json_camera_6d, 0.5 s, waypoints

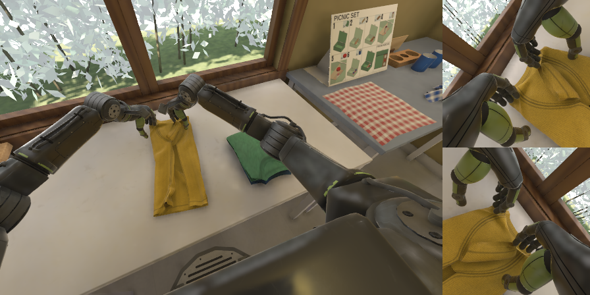R -166 -101 713, 2 62 79, -72 -54 44, 54, tips 15 12 124, 21 81 125, 4 82 125, -13 82 122, -28 84 109. L -281 -72 690, 2 60 80, -18 79 -59, 51, tips 15 -14 124, 21 -80 125, 4 -80 125, -13 -80 122, -27 -82 110. Base. Head -20 52. Camera 546, 0 -61 -79
{"right": {"position": [-0.166, -0.101, 0.713], "rotation": [-0.697, 0.570, -0.435, -0.717, -0.541, 0.439], "gripper": 0.054, "thumb": [0.015, 0.012, 0.124], "index": [0.021, 0.081, 0.125], "middle": [0.004, 0.082, 0.125], "ring": [-0.013, 0.082, 0.122], "little": [-0.028, 0.084, 0.109]}, "left": {"position": [-0.281, -0.072, 0.690], "rotation": [0.984, 0.131, -0.120, -0.177, 0.786, -0.592], "gripper": 0.051, "thumb": [0.015, -0.014, 0.124], "index": [0.021, -0.080, 0.125], "middle": [0.004, -0.080, 0.125], "ring": [-0.013, -0.080, 0.122], "little": [-0.027, -0.082, 0.110]}, "base": [0.000, 0.000, 0.000], "head": [-0.348, 0.909]}

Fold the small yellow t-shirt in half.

{"right": {"position": [-0.175, -0.137, 0.738], "rotation": [-0.740, 0.532, -0.411, -0.673, -0.576, 0.464], "gripper": 0.054, "thumb": [0.015, 0.012, 0.124], "index": [0.021, 0.081, 0.125], "middle": [0.004, 0.082, 0.125], "ring": [-0.013, 0.082, 0.122], "little": [-0.028, 0.084, 0.109]}, "left": {"position": [-0.287, -0.113, 0.717], "rotation": [0.983, 0.138, -0.119, -0.182, 0.784, -0.594], "gripper": 0.051, "thumb": [0.015, -0.013, 0.124], "index": [0.021, -0.080, 0.125], "middle": [0.004, -0.080, 0.125], "ring": [-0.013, -0.080, 0.122], "little": [-0.027, -0.082, 0.110]}, "base": [0.000, 0.000, 0.000], "head": [-0.348, 0.909]}
